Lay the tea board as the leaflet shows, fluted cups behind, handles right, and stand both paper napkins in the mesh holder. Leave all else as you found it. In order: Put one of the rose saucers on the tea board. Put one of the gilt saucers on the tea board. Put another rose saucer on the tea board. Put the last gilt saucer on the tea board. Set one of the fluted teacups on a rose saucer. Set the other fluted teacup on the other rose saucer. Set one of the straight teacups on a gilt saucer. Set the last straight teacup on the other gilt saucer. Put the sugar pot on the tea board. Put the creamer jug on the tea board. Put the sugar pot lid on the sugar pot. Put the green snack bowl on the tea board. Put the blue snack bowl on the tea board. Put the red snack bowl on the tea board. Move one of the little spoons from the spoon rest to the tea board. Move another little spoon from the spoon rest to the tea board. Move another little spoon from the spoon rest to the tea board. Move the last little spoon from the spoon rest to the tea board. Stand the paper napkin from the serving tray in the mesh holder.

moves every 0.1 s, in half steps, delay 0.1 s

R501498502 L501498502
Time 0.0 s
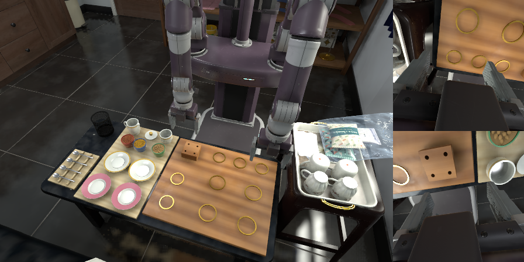C547 R492678416500600501404500529094e493551424 L564666366500600499404500529094e573547398

B500495498
B501485492
B501476488
B501476488
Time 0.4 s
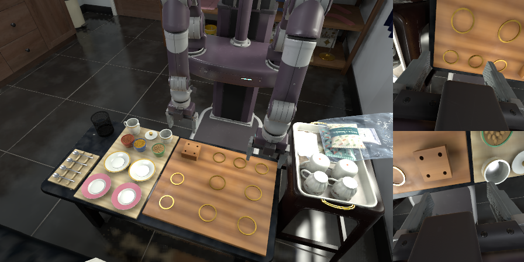C547 R488677418500600501405499530094e490551426 L559666367499600500405499530094e570547399

B501487493
L504500500
hold
R502498499
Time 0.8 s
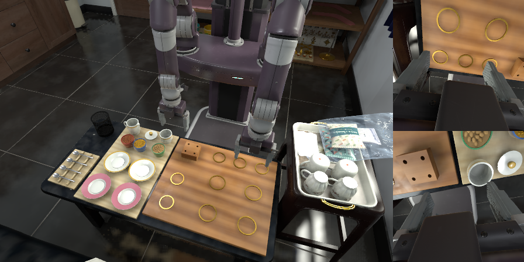C547 R482677420500600501405500532094e482551428 L552666368500600500405500532094e562547400

hold
hold
hold
hold
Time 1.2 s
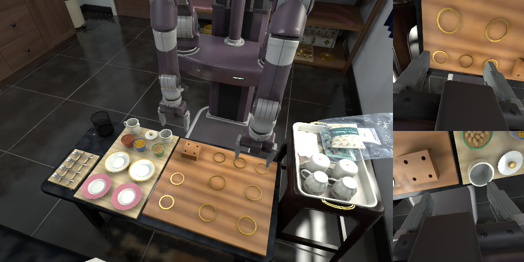C547 R482677420500600501405500532094e482551428 L552666368500600500405500532094e562547400

hold
Re500500504 Le502502504
R501496502e502500510 L501496502e503504507
Re502500516 L501496502e503506512
Re501502519 Le504508516
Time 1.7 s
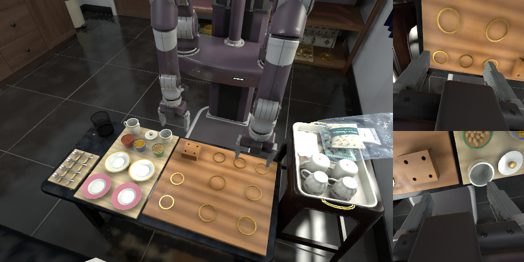C547 R482677420500600501405500532094e482551430 L552666368500600500405500532094e563548401

Re502504521 Le505512517
Re503504523 Le505512517
Re503506523 Le505514517
Re503506523 Le505514517
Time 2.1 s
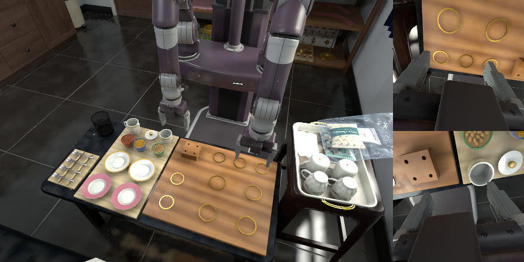C547 R482677420500600501405500532094e483552435 L552666368500600499405500532094e564550405

Re501508523 Le504514516
Re501508523 Le503514514
Re502508521 Le503514514
Re501508519 Le503514514
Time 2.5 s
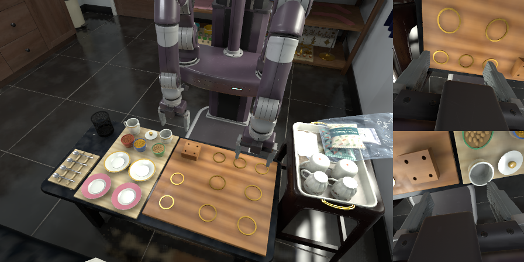C547 R482677420500600501405500532094e484553439 L552665368500600500405500532094e565552408

R500500500e501510519 L500500500e503514512
Re501510519 Le503514512
Re501510519 Le503514512
R501500502e501510519 Le503514512
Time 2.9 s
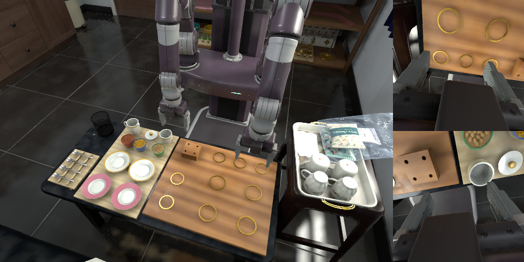C547 R482677420500600501405500532094e484554443 L552666368500600500405500532094e566555411

Re502508514 Le502512510
hold
hold
hold
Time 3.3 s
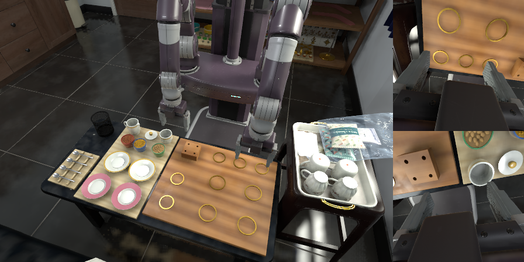C547 R482677420500600501405500532094e485555446 L552665368500600500405500532094e566557413

hold
hold
R487498490494508500500 L482504492496500502494
R473494476487518501500 L458508482493500503482
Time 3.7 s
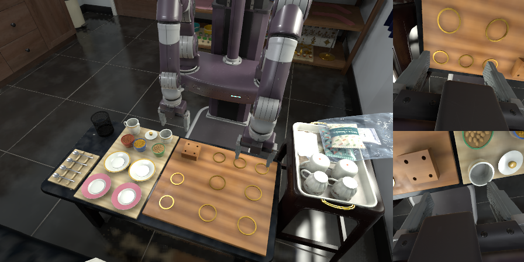C547 R482677420500600501405500532094e485556446 L552666368500600499405500532090e566557413

R454490461477532503500 L431512468487496505500
R437484450470540506500 L414516457482492509488
R424480447467546505500 L403516453476486514500
R416474448465548505497 L398516451473480519488
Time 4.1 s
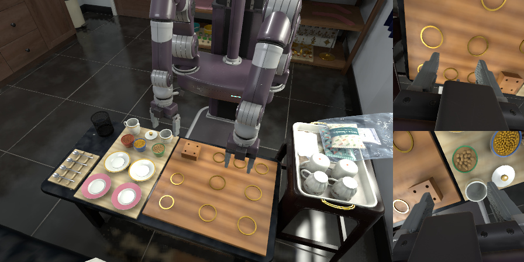C547 R469675409495598481419507558094e479555449 L534669359494599487404498527064e558562410

R408470455465546505500 L398516451474474526500
R405466463465544505500e471496514 L398516451473472530486
R402462471464542506500e472494516 L396516456474468537500
R398458477464544506500e472494516 L395516459475464545486
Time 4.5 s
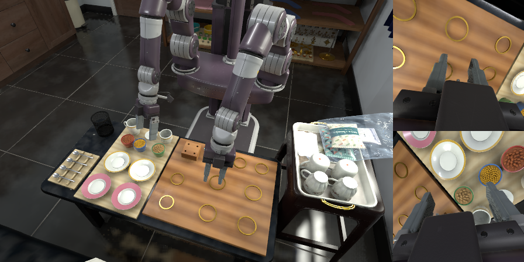C547 R452669401484592464438519576091e475554451 L514673350482593470402484511038e551567408

R396454484464544508500 L400514467477462550500
R399450489464542508497e488498513 L406514480482466551500e458540493
R398448498464542508500 L397518497486472551500e452546494
R401448506464540508500 L393524513491482551500
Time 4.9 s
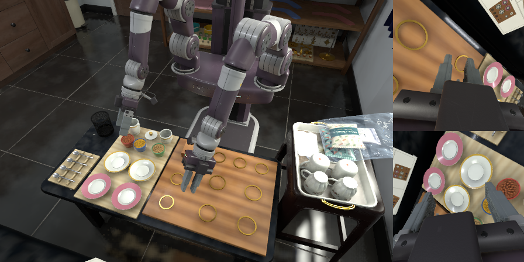C547 R431660398466579449462538584088e470553455 L493676344462578451413452490024e543575406

R402446514465540510500 L401530532496490554500
R404442519465538510500 L406532551502498558500
R409440526465536510500 L411536558508504557500
R410438532466536512497 L410538554511508554500
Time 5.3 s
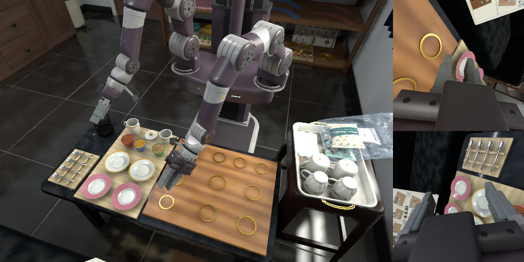C547 R410649401447564443483557580088e467553460 L473683352439560448438423485024e533587407

R413436540467534514507 L416538538511510543500
R419436544467532514500 L430534524508508531500
R431442543470528512500 L447526513505504522500
R443450540474524511500 L465518505503502514500
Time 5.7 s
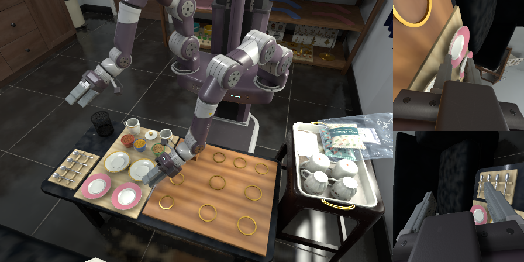C547 R391635411428543446496576565085e464553466 L455692359422544455461410481024e525606407

R461462531481516508500 L483506500
R476474521490510506500
R489486511495506504500
hold
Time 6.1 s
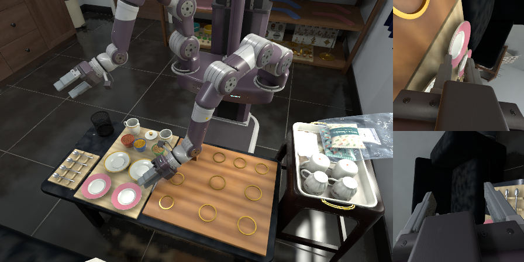C547 R385630415422535448498581558085e463553467 L452693360420542456463409480024e524608407

R501496502
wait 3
R503496501
L503496501
R503496501
hold
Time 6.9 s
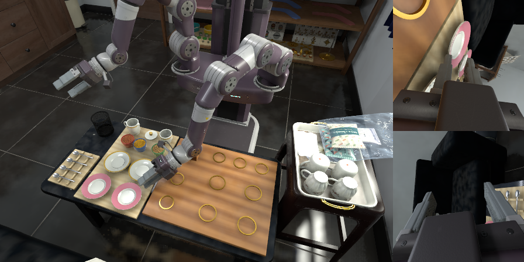C547 R384629415422535449498581558085e463553468 L453693360420542456463409480024e524608406

hold
L497510497
L493520492
L490522491
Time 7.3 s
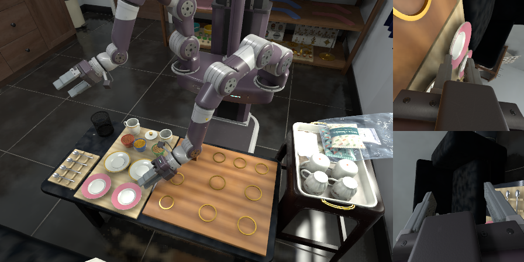C547 R384629415422535449498581558085e463553468 L452695359420542456463409480024e523611406

L488516492
L488510492
L488504492
L488498492
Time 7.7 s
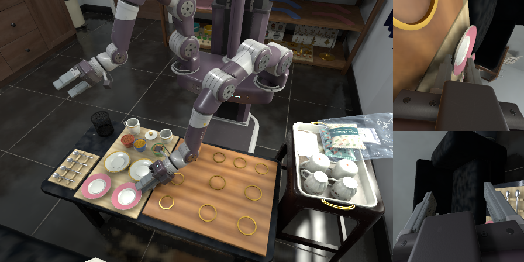C547 R384629415422535449498581558085e463553468 L449698357420542456463409480024e523615406

L489498494
L492498497
L497498499
hold
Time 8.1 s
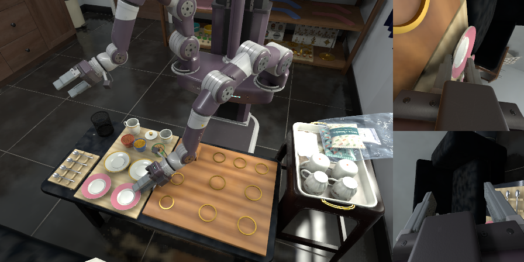C547 R384629415422535449498581558085e463553468 L447698356420542456463409480024e522616406

L502498499500500500476
hold
hold
hold
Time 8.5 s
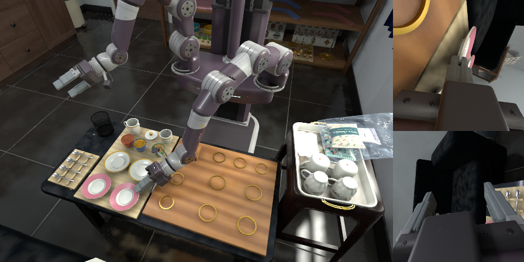C547 R384629415422535449498581558085e463553468 L447698356420542456463409480003e522616406

L503494501
L506478500
L516460498
L545454493499496503500
L575460487500492500500
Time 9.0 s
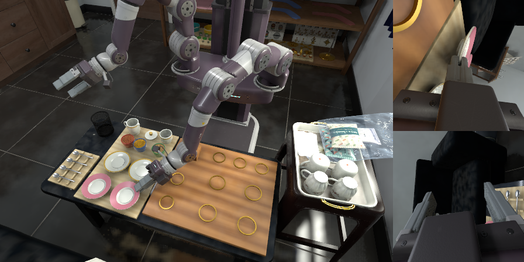C547 R384629415422535449498581558085e463553468 L449693355421542456463409480003e524609405

L596472482500488500500
L606482480500486500500
L608492480500484500500
L608496480500482500500
